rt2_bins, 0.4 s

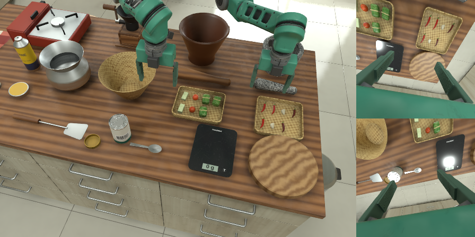R 402 45 322, 0 0 -100, -2 100 0, 104. L 286 417 262, 1 0 -100, 1 100 0, 104. Base. Camera 1037 258 1019, -57 -13 -81, -23 97 1

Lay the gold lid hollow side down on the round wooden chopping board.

0 150 79 115 128 128 179 52 148 136 129 154 99 93 0 128 129 128
